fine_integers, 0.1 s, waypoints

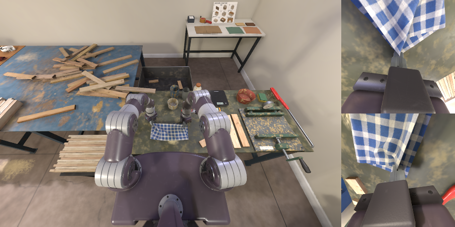R 455 -125 815, -23 -2 -97, 88 43 -22, 2. L 473 161 815, -21 3 -98, -70 69 17, 2. Base. Head 0 57. Camera 13 0 1694, 54 0 -84, 0 -100 0
45462,-12488,81459,-15701,-24971,2110,187,47274,16079,81474,11504,-27188,-1635,177,0,0,0,-3,9996

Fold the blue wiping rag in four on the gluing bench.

45769,-12592,81267,-15651,-24943,2062,0,47695,16223,81371,11361,-26967,-1372,111,37,60,9,54,9986
